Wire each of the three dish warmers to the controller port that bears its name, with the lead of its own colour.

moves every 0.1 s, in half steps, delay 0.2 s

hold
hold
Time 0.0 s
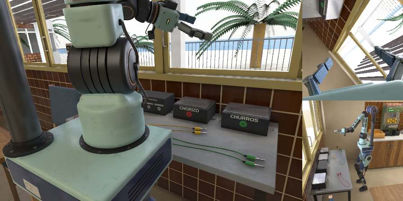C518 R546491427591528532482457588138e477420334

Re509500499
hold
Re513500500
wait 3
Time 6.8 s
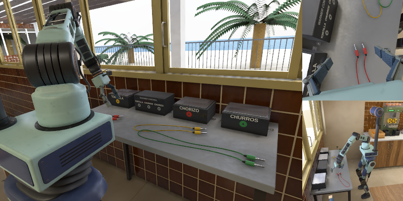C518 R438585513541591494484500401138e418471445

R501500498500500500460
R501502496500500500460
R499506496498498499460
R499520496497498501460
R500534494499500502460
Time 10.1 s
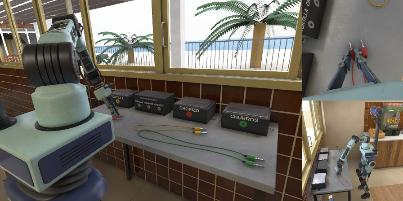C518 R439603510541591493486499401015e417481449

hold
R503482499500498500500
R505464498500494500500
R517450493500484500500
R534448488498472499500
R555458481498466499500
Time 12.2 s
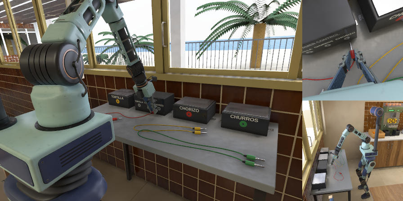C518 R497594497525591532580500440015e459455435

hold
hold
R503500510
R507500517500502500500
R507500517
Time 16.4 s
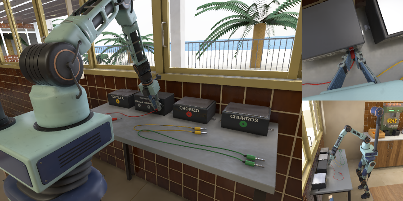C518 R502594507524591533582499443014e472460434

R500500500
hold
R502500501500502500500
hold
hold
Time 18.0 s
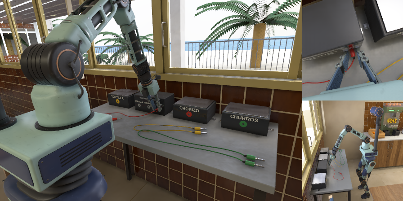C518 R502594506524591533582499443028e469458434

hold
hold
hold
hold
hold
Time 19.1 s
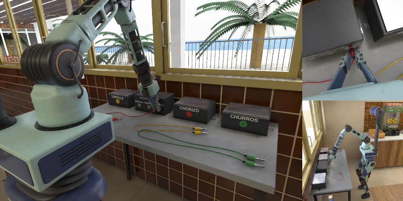C518 R501594505524591533582499443015e469458434

R517494525
R517492525508500496500
hold
R517492525
hold
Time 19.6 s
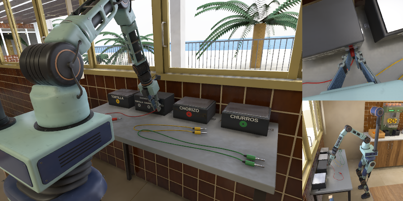C518 R502594506524591533582499443015e470459434

hold
R507496511503502499500
R501500498499502502500
R498500495
hold
hold
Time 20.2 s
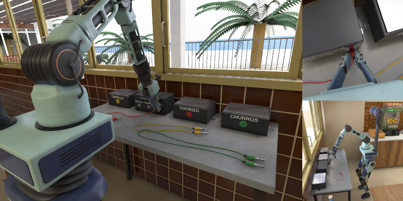C518 R502594506523591533582500443014e470458434

R500500500500500500500
hold
hold
hold
R498500499500500500513
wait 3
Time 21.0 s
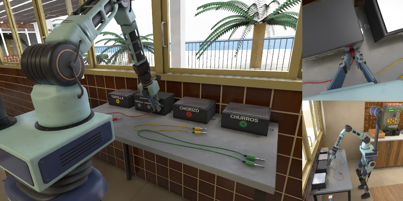C518 R502594506524591533582500443014e470458434

hold
R500498500
hold
R498486495498502499500
R493470489
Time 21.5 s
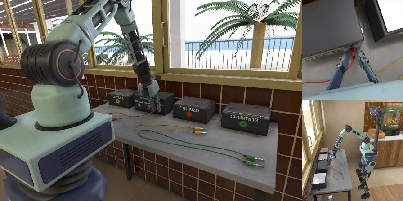C518 R501594506523591533582500443028e469458434

R478456484500508500500
R460450480500516500500
R437458480500524500500
R420472481500528500500
R408488485498528499500
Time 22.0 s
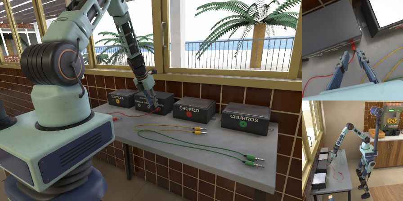C518 R493583501527591530575500434028e460449430

R401496491498528499500
R400502495498528499500e427502508
R403502498500528500500
R405508499500528500500
R404514501500528500500
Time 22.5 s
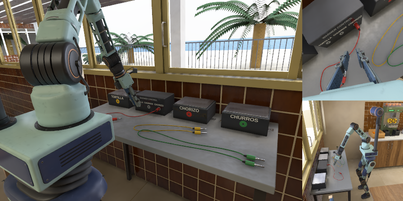C518 R470582499534591522557499418028e441447431

R406518501500528500500
R413520499499528502500
R426518500499528502500
R441514500500528500500
R460510501500522500500
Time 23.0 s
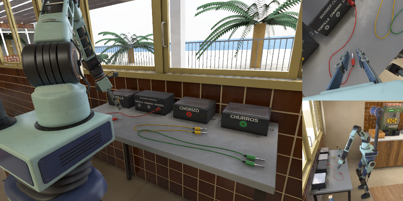C518 R445586498539591512533499406028e424452434

R474506502500516500500
R489504502
R496502501500502500500
hold
hold
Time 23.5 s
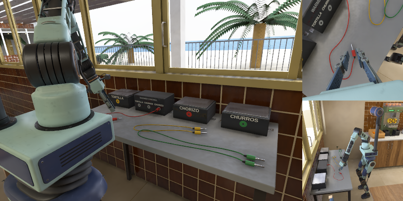C518 R437588498541591506518498402028e418458437

hold
hold
R502500501
hold
R502500501
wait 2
R500512500
R500526500
R499542502
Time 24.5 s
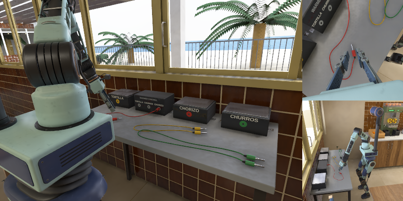C518 R437588498541591506518499402028e418458437

R497552501
R498550499e497532520
R498540499
R500526500
R500516500
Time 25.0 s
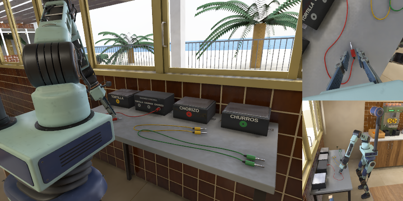C518 R437599498541591506518498402028e416465441

hold
hold
R500500500500500500472
hold
hold
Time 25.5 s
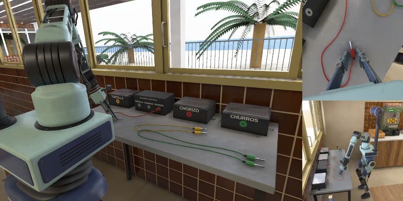C518 R437603498541591506518499402028e416468443

hold
hold
hold
hold
hold
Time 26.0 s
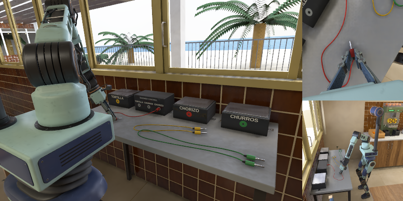C518 R437603498541591506518499402015e416468443

R503482499
R505460498500498500500
R517436493500492500500
R534424488500486500500
R557432482500484500500
R574450475500484500500
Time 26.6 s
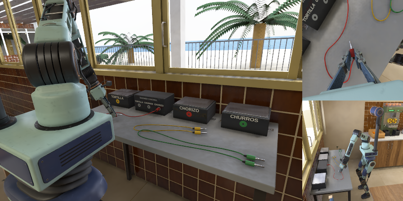C518 R438595498541591508521499402015e418461439

R585470470498482499500
R592484467498482499500
R596494468500482500500
R593498469500482500500e550480486
R594500467498482499500
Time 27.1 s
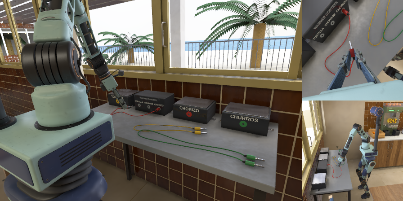C518 R458583491538591514537499407015e429447430

R596500468498482499500
R593500469500482500500
R594498467501482498500
R594498467501484498500
R593500469500484500500
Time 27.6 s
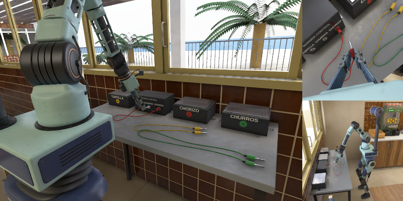C518 R484583483535592520552499415015e442443427

R593502469500482500500
R596506468500482500500
R595516470500482500500
R598528475500482500500
R593536484500482500500
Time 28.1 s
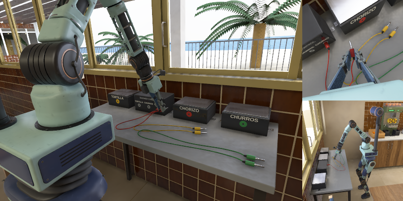C518 R510583474531591526566499425015e459442423

R582538489500482500500
R565532495502482501500
R551524499502482501500
R533514503501486498500e570524450
R518508504501490498500
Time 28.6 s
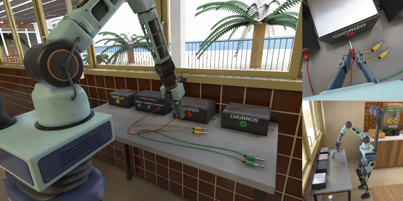C518 R532592470525592531578500437015e486451417

hold
hold
hold
hold
R504498506
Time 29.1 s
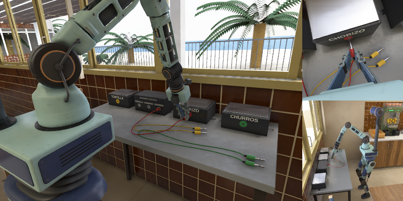C518 R537594471524591533583499444015e496455410

R507496511e519506483
R507498511e517508489
R507500511e514508490
R509498512e514510490
R507496511e515508488
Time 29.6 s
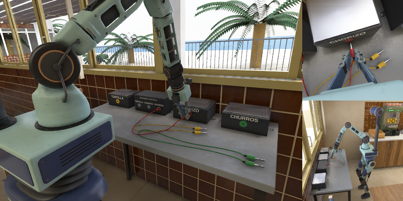C518 R538594473523591533582499443015e500456407

R508496507e509504493
R506498502501500498500
hold
hold
R507498509
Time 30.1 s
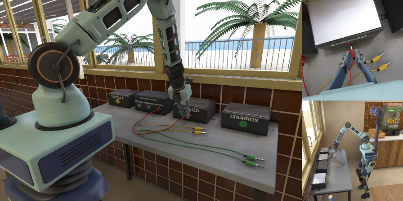C518 R539594475523591533583499444015e502457406

R512500519
R517498525503500499500
R519496530505500498500
R519496530506500496500
R522494535
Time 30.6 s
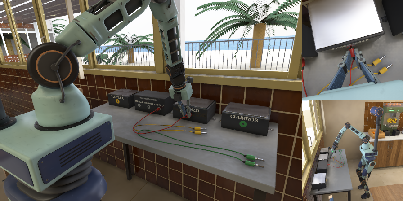C518 R541594478524591533583499444015e505460405

R519494530506500496500
R516492527
hold
hold
R509496512503500499500
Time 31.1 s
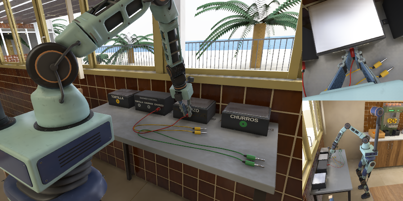C518 R542594480524591534583499444015e505461406

R500500500499500502500e508502488
R499500497e508502490
R499500497e503502497
hold
hold
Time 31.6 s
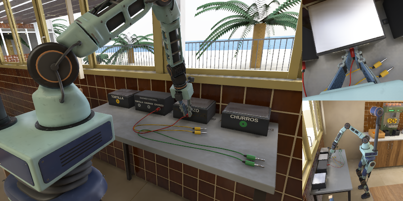C518 R542594480524591533583499444015e506462404

hold
R499500497500500500513
hold
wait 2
R498498499
R497484497
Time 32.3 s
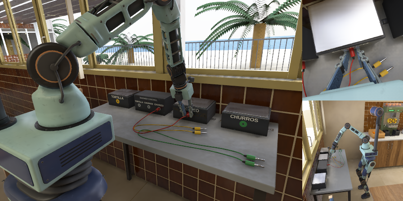C518 R542594479524591533583499444028e506461404

R494468492500504500500
R492454480500514500500
R489452471500524500500
R490462463500532500500
R492476457500536500500
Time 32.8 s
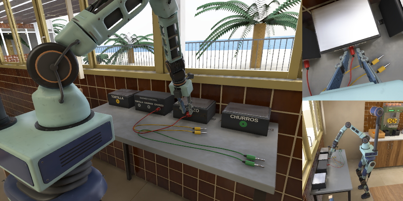C518 R541586476526591532579499438028e500453402

R499490455500538500500
R504498457500538500500e469486517
R509500463498538499500e480492514
R511502463498538499500
R510502465500538500500
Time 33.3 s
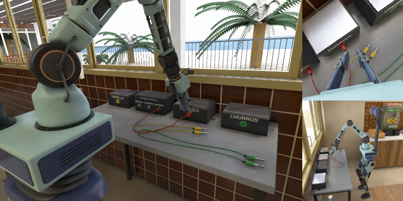C518 R540582466535591523556499417028e490446406

R513504464500538500500
R513508464500538500500
R512514466500538500500
R511516468500538500500
R511518470498538499500
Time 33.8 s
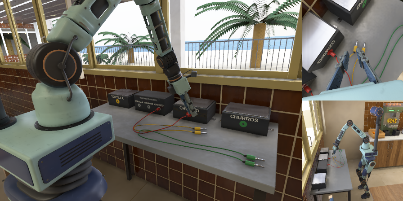C518 R543583456540591509523499403028e487446410

R509516474499538497500
R508512482501536498500
R505508487500528500500
R503504492500520500500
hold
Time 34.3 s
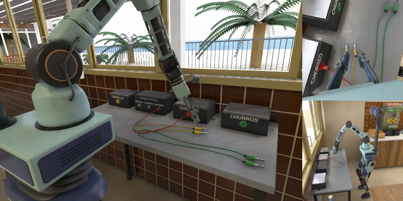C518 R546587449542591494488499401028e487450415

R500500500
R503500499500500500500
hold
R500500500
hold
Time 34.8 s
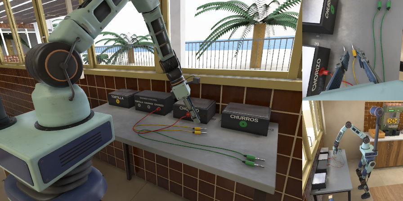C518 R546588448541591490479499402028e487451416

R500506500e505504498
R500518500
R501534498
R500548500
R498552499
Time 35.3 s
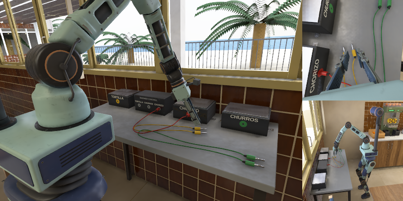C518 R547590447541591490479499402028e488452416

R500546500
R500532500
R500520500
R499510502
R500504500
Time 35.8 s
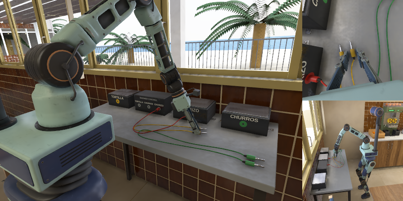C518 R546602447541591490479499402028e489461424

hold
hold
R500500500500502500472
hold
R500500500500500500500
hold
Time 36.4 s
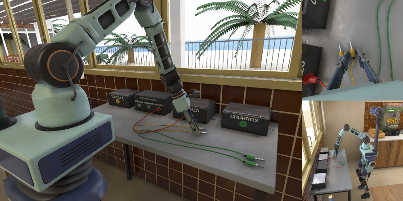C518 R546603447541591490478499402022e489461424

hold
hold
hold
hold
R500482500
R495460502500496500500
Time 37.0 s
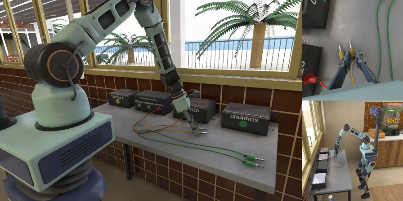C518 R546603447541591490478499402015e489461424

R483436511500488500500e487450464
R469426523500480500500
R453432539500476500500
R436450550499474502500
R424472560499472502500
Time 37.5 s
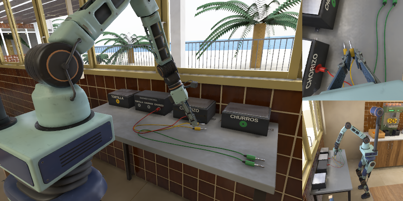C518 R543590450542591494487500401015e486452418

R418486565500472500500e464486513
R417496566500474500500e466494518
R417500566500474500500e469500521
R417502566500472500500
R417500566499472502500
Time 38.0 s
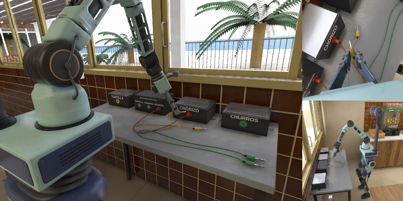C518 R523582465542591505512499401015e475445418

R417500566501472503500
R417500566502472501500
R417500566500472500500
R417500566500472500500e480512521
R419502567502472501500e485514520
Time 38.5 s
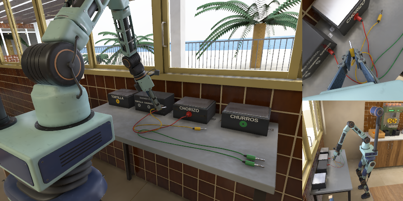C518 R500583483539591515537500407015e467446424

R422506566502472501500
R421516568500472500500
R424528571500472500500
R435534571502472501500
R450534563502472501500
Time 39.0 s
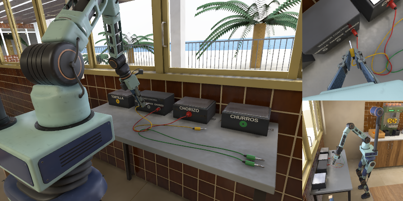C518 R476585503533591525562499422015e460453434

R464530553502472501500
R477524541502474501500
R490516524502478501500
R498508512502486501500
R501504504500492500500
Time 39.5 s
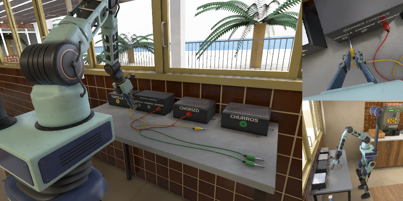C518 R465593517526591533578499438015e459461440

hold
R501500498
hold
hold
hold
R504500506
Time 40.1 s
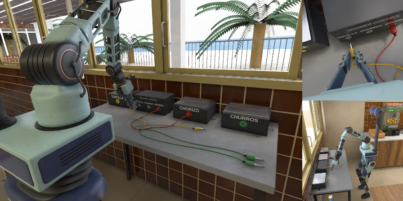C518 R465594518524591535583500444015e460462440

R509500512500498500500
R510500514
R508500513
R507498511
R507496509e515508501
R509498505e513506500
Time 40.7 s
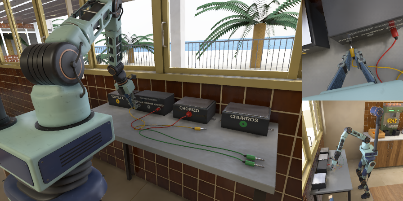C518 R467594521523591535583500445015e462464441

R506498502
hold
hold
R507500509
R513500517501502498500
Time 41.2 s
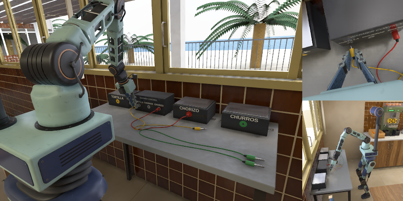C518 R467594522523591535583500445015e464464440

R519498526
R524498529503500497500
R524496528506500496500
R527496533
R522494527506500496500
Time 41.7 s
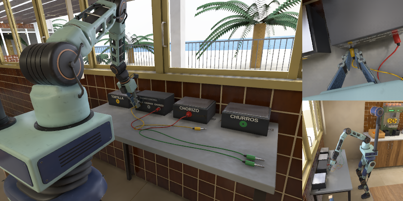C518 R469594526524591535583500445015e466467442

R522492522
R521492524
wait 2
R511496510503500499500
R500500500500500500500
R499500497
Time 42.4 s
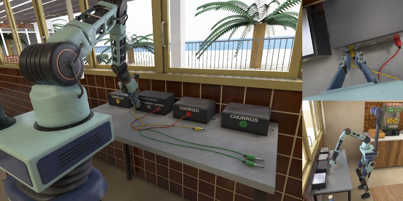C518 R470594527524591535583500445015e467468442

hold
hold
R501500498498502499513
hold
R498500499500500500500
